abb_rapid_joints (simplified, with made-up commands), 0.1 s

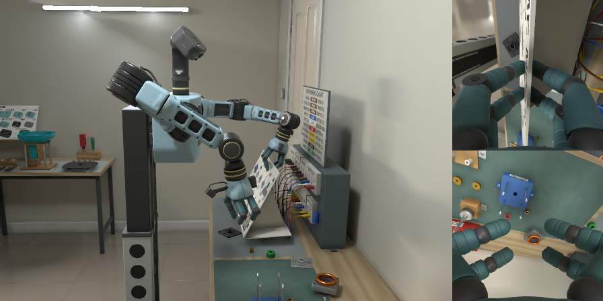R joints 45 136 -72 138 -75 46 74, 252 -445 287, 18 6 -98, -30 96 0, 31, tips 19 -24 109, 19 24 109, -19 24 109, -19 -24 109. L joints 83 41 -88 96 -79 101 58, 414 170 284, -36 2 -93, 93 4 -36, 0, tips 19 5 129, 19 -8 128, -19 -9 129, -19 4 130. Torso joints 844. Base. Camera 153 -1497 713, 4 98 -21, 100 -4 1
T_ROB_R: MoveAbsJ [45.2,135.9,-72.2,137.6,-75.4,46.3,74.0], v10, fine, tool0;
T_ROB_R: g_MoveTo 31.1;
T_ROB_R: Set_thumb [18.6,-23.7,108.9];
T_ROB_R: Set_index [18.6,23.7,109.0];
T_ROB_R: Set_middle [-18.6,23.7,108.9];
T_ROB_R: Set_ring [-18.6,-23.9,108.9];
T_ROB_L: MoveAbsJ [82.8,41.4,-88.2,96.0,-79.2,100.9,57.7], v10, fine, tool0;
T_ROB_L: g_MoveTo 0.0;
T_ROB_L: Set_thumb [18.8,4.8,129.3];
T_ROB_L: Set_index [18.6,-7.7,128.5];
T_ROB_L: Set_middle [-18.6,-8.6,129.0];
T_ROB_L: Set_ring [-18.6,3.6,129.7];
Set_torso [844.4];
Set_base [0.0,0.0,0.0];

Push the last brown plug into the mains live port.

T_ROB_R: MoveAbsJ [45.2,135.9,-72.3,137.6,-75.4,46.3,74.0], v10, fine, tool0;
T_ROB_R: g_MoveTo 30.7;
T_ROB_R: Set_thumb [18.6,-23.6,108.9];
T_ROB_R: Set_index [18.6,23.4,108.8];
T_ROB_R: Set_middle [-18.6,23.3,108.8];
T_ROB_R: Set_ring [-18.6,-23.9,108.8];
T_ROB_L: MoveAbsJ [81.6,43.2,-88.5,98.8,-75.1,103.7,59.0], v150, fine, tool0;
T_ROB_L: Set_thumb [18.9,-14.8,117.6];
T_ROB_L: Set_index [18.6,24.4,104.3];
T_ROB_L: Set_middle [-18.6,27.5,100.9];
T_ROB_L: Set_ring [-18.6,-31.7,100.7];
Set_base [-0.1,-0.2,0.0];
